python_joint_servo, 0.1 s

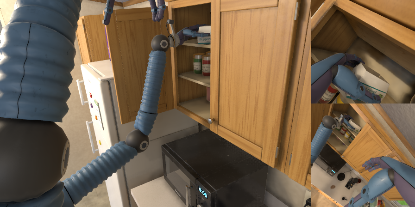R joints 165 1 -106 37 -55 111 -142, 438 44 1970, 0 0 -100, 100 0 0, 116, tips 15 -27 139, 23 111 142, 6 111 142, -11 111 137. L joints 98 14 -4 64 18 -65 77, 922 343 1886, 78 -63 0, -61 -76 -20, 101, tips 15 14 142, 23 -103 143, 6 -102 142, -10 -103 138. Torso joints 470. Camera 224 -522 1964, 39 85 -36, 89 -44 -9
right.servo_j([2.882, 0.016, -1.854, 0.652, -0.952, 1.939, -2.484])
right.gripper.move(0.116)
right.move_thumb(0.015, -0.027, 0.139)
right.move_index(0.023, 0.111, 0.142)
right.move_middle(0.006, 0.111, 0.142)
right.move_ring(-0.011, 0.111, 0.137)
left.servo_j([1.706, 0.236, -0.063, 1.122, 0.306, -1.131, 1.341])
left.gripper.move(0.101)
left.move_thumb(0.015, 0.014, 0.142)
left.move_index(0.023, -0.103, 0.143)
left.move_middle(0.006, -0.102, 0.142)
left.move_ring(-0.010, -0.103, 0.138)
torso.move(0.470)

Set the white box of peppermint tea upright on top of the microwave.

left.servo_j([1.701, 0.234, -0.062, 1.121, 0.310, -1.112, 1.334])
left.gripper.move(0.095)
left.move_thumb(0.014, 0.011, 0.143)
left.move_index(0.023, -0.099, 0.143)
left.move_middle(0.006, -0.097, 0.142)
left.move_ring(-0.010, -0.098, 0.138)
